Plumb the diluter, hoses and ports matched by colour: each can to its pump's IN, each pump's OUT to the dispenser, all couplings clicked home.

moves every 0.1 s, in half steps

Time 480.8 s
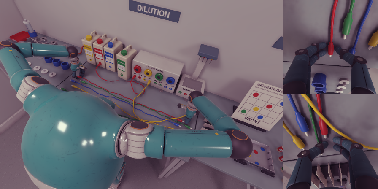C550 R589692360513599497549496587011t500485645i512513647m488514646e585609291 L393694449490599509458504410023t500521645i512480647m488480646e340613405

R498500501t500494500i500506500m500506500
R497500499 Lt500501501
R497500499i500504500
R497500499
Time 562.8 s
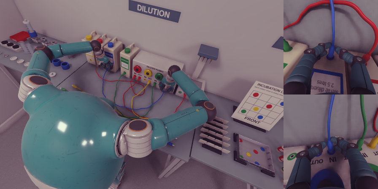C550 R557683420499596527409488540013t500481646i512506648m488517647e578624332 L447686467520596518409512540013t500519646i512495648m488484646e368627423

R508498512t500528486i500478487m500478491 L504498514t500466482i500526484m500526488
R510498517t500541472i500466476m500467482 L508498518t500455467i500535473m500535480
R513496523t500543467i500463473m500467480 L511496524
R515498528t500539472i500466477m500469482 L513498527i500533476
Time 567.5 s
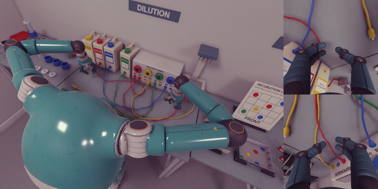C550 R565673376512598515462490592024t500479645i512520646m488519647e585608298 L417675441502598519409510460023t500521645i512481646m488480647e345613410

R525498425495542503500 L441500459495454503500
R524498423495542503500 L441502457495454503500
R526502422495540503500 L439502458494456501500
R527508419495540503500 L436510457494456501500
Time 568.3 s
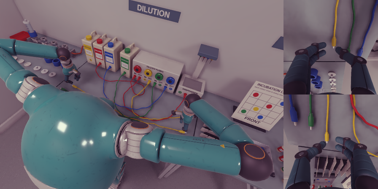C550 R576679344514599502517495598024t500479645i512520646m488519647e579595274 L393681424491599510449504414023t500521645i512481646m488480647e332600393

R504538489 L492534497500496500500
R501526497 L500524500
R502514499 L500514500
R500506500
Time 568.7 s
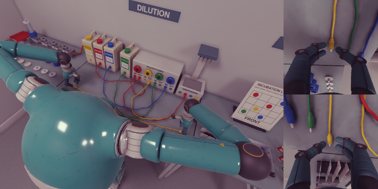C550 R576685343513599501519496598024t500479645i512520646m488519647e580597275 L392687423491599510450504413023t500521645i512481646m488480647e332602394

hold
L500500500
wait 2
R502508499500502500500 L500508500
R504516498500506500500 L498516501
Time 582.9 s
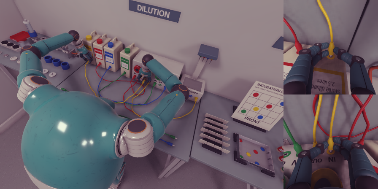C550 R519683437498598521407490535009t500486644i512513645m488512646e557628360 L404685487518598510409513539008t500514644i512488646m488489646e355624417

R504498509t500527484i500478489m500477488 L503498507
R508496512i500477489 L507498510
R509496514 L508498512500500500500
R509498514t500526485 L508498512
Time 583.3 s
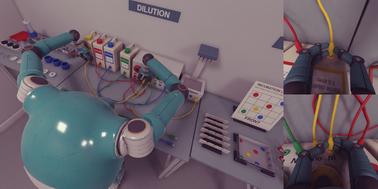C550 R519683438497598521407490535008t500487644i512513645m488511646e556627360 L404685488518598510409513539008t500514644i512488646m488490645e357625418

R508500512 L506498513
Lt500473486i500526486m500522489
L506500508
hold
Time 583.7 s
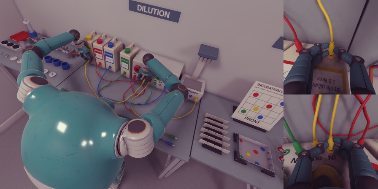C550 R519683439497598521407490535008t500487644i512513645m488511646e556628361 L405685489517598510409512539008t500514644i512488646m488490645e358625419

hold
hold
R504500505t500514494i500488495m500488495 L502500504t500485494i500513494m500511495
R500500500t500500501i500499500m500499500 L500500500t500499500i500501500m500501500
R499502498t500499500i500501500m500501500 L499500498t500501500i500499500m500498500
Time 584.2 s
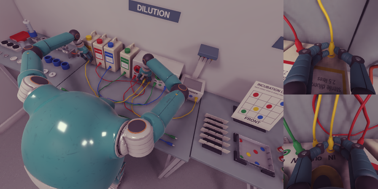C550 R519683438498598521407490535010t500486645i512514646m488512646e556627360 L405685488518598510409513539011t500516645i512487646m488489646e357624418

R499502498502502499500t500498500i500503500m500503500 L499502498502500499500t500502500i500497500m500497500
R497504495504506498500t500499499 L496504495507500497500
R496506491508508498500 L494506492511500495500
R496504491508506498500 L494506492509498496500
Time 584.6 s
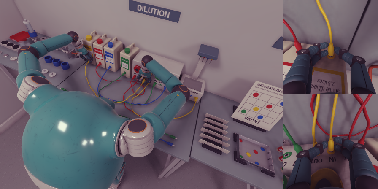C550 R519684437500597525408490538015t500484644i512516646m488515646e558628359 L404686487520597515409513540015t500517645i512485646m488486646e353624416

R497502495504504498500i500499500e506494495 L497504493507498497500t500499500
R499500498502504499500t500500499m500499499
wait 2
R500500500 Lm500502500
Rt500500502i500498501m500501501 Lt500497501i500503501m500499501
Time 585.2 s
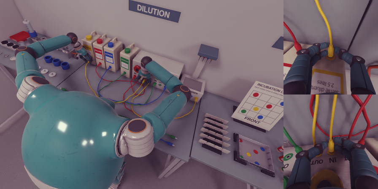C550 R518684437501596527409489540015t500484643i512516646m488515646e559627358 L404686487521596518409513539014t500517645i512485646m488486646e350624414

R500500500497500499500i500497501m500502501 L500502500501502502500m500498501
R499500498t500501502i500496501 L497504499499502503500t500501500i500504500
Rt500504501i500495500 Li500505500
R500500500502498499500t500505500i500494500 L500500500502500499500i500505500
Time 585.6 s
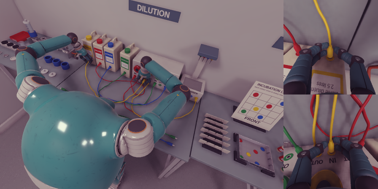C550 R518684436501597525409490540013t500484646i512512647m488517647e558627359 L403686487520596517409512540013t500516645i512489647m488483647e351624414

Rt500500499i500494500 Li500505500
Rt500499499i500494499 Li500506500
Ri500493499 Li500506499
Ri500493499 L499500503i500507499
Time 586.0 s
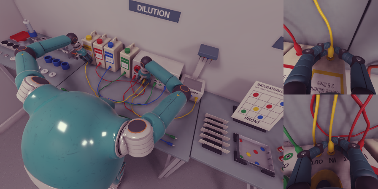C550 R518684437501596526409490539012t500483646i512508647m488517647e558627358 L404686486521596518409512540012t500518645i512493647m488483647e350624414

R503498503t500501500i500493499 L499498503i500505499m500501500
R506498504i500497499m500499500 L501498506t500486495i500512494m500512496
R509498509t500520492i500484492m500485495 L503498512t500472486i500522487m500523490
R511500515t500536478i500471482m500472486 L508498516t500461474i500532478m500531483
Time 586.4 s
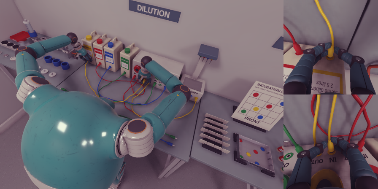C550 R519684437501597526409490539009t500484646i512506648m488514646e558627359 L403686487520596518409512540007t500515645i512496646m488487646e351624414

R513498518t500544465i500462472m500465478 L512496521t500458468i500536475m500535479
R515498524t500543466i500463473m500466479 L514496525i500534476
R520500528t500541468i500465475m500466480 L516498526
R522502529 L516498530t500461470
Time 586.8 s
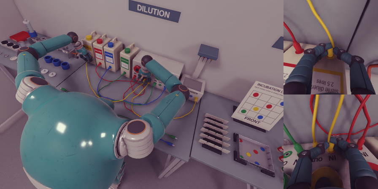C550 R519683438501597525409490539002t500489643i512503645m488513645e557627360 L404686488520597517409512540003t500512643i512498645m488487646e353625416

R518504525 L516498530
L514500525
hold
hold
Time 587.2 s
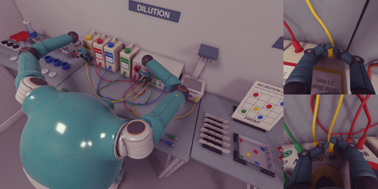C550 R519683438500597525408490539002t500489643i512503645m488513645e557627360 L404685489520597517409512540002t500512643i512498645m488487646e354625417

R512504516 L509500516
R506502508 L505500506
R501502502 L502500499
R499500498 L500500496
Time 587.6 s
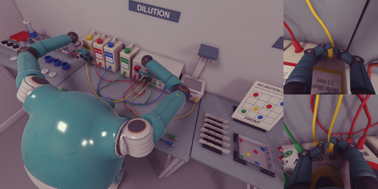C550 R519683438501597526409490539002t500489643i512503645m488512645e558627359 L404685489520596518409512540002t500512643i512498645m488487646e352625415

R498500496 L500500496
R498500496i500466476 L498500496
Rt500536474i500469480m500470484
Rt500533478i500472482m500473486
Rt500536474i500469479m500470483
Rt500540469i500466476m500467480
Rt500539470m500467481 Lt500462471i500531478
R497500497t500530480i500477485m500475487 L498500496t500470481i500521486m500525487
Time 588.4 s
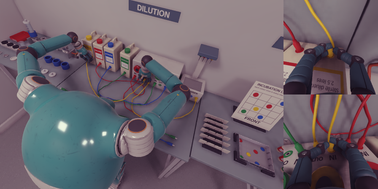C550 R519683438501596526409490540002t500489643i512503645m488513645e558627359 L404685489521596519409512540002t500512643i512499645m488488646e351624415

R497500499t500510496i500499497m500492497 L499500498t500490495i500500497m500508496
Rt500493502i500515501m500505501 Lt500506502i500484502m500494501
Rt500491502i500515500m500507501 Lt500508502i500484501m500493501
R498500496t500490502i500513500m500508501 L497498495t500509503i500485501m500493501
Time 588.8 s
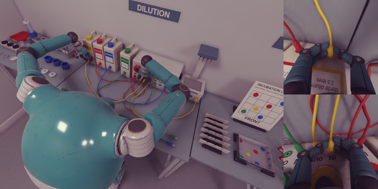C550 R519683438501596526409490539014t500484645i512514646m488516646e558627359 L404685488521596518409512540015t500517644i512486646m488484646e351624415

R497496493t500494501i500507500m500505501 L495494489t500506502i500492501
R496488486500504500500i500501501m500501501 L491480480500496500500t500501500i500498500m500498500
R493480481500508500500t500499500 L484470470498490501500i500501500
R489474472498516501500t500501500m500499500 L468462460498482501500i500502500m500501500
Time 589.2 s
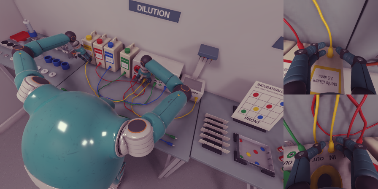C550 R518681435502596526410490542025t500478646i512520647m488520647e559626358 L402682484520596519408512537025t500521646i512479647m488480647e347621412

R485474463498524501500i500499500 L455460450497472499500
R483474457498530501500 L442468450496466500500
R484478455498532501500 L434480451496466500500
R484484457497530503500 L431490455496466500500
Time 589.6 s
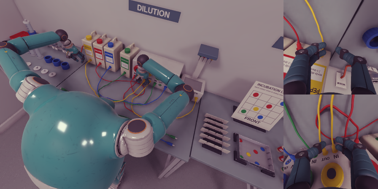C550 R515675426506597524420490560023t500479645i512520647m488520647e561624357 L390675474515597521402512514023t500521645i512480647m488480647e337611402

R484488457497530503500e506490495 L431494459496464500500
R485490454496532502500 L430498464496464500500
R486492456496532502500 L430500464496464500500
R486496456496530502500 L432502463496464500500
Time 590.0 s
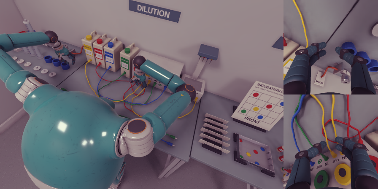C550 R512673417510597521437490577023t500479645i512520647m488520647e562623356 L374674465509597522402512487023t500521645i512481647m488481647e331600391

R486500456496530502500 L433500465496464500500
R486500456496532502500 L433500465496464500500
R487500458496532502500 L433500465496466500500
R487498458497532503500 L433500465496466502500
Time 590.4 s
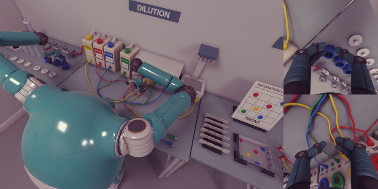C550 R509673407513598516456491589023t500479645i512520647m488520647e562624355 L360675457503598520409511461023t500521645i512481647m488481647e330588382

R486500456497530503500 L434500467496464502500e500466467
R489500457496530502500e502486499 L434500467496464500500
R487500458498532501500e503472501 L434498467496464500500
R486498456498532501500e502482499 L430500464496464502500
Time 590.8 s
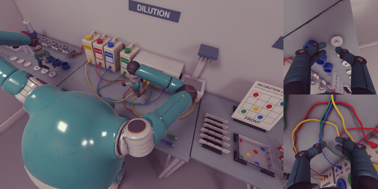C550 R506673397514598511478492597023t500479645i512520647m488520647e563621355 L345674450497598518423509437023t500521645i512481647m488481647e330581376

R486500456496532502500e502496499 L430500464496464502500
R488500455496530502500e502488499 L430500464497464499500
R487502453496530502500e502478499 L428502463496464500500
R486498451497532503500e502482499 L425500462496466502500
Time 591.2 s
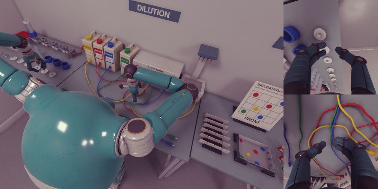C550 R503673387515599506501494600023t500479645i512520647m488520647e563618355 L330675441493599514442507419023t500521645i512481647m488481647e332576371

R485500449497532503500 L422500461496466502500
R485504448496532502500 L419502458496464500500
R485504448496530502500 L418500456497466499500
R485508452498520501500 L424506460498478501500
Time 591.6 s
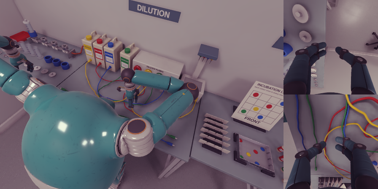C550 R500674376514599501525496597023t500479645i512520647m488520647e563619355 L313675432490599509466505406023t500521645i512481647m488481647e332574367

R488510459 L434510467499490503500
R493514475498502501500 L456516476
R497514488 L476518487
R498510496 L489512496
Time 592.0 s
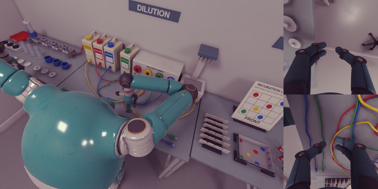C550 R498676370514599499528497596023t500479645i512520647m488520647e563621355 L303678427489599508470504405023t500521645i512481647m488481647e331575366

R499504498
L500502500
hold
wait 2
R501500502
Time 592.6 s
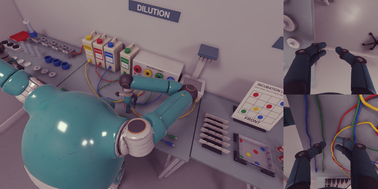C550 R498677369513599499528497596023t500479645i512520647m488520647e563621355 L302678427488599508470504405023t500521645i512481647m488481647e331575367

hold
hold
hold
B500499500
B499496499
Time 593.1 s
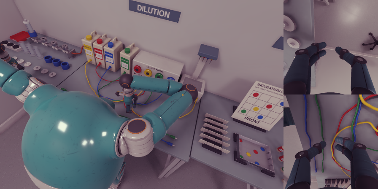C550 R498677370513599499528497596023t500479645i512520647m488520647e563621355 L302678427488599508470504405023t500521645i512481647m488481647e331575367

R500500500 B498491497
B498486496
B497481495
B496477494
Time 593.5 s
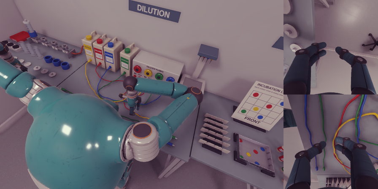C550 R504677365514599499529497595023t500479645i512520647m488520647e568621350 L309678425489599508468504405023t500521645i512481647m488481647e336575365

L502498499 B495474492
B495471491
B494468491
B494466490
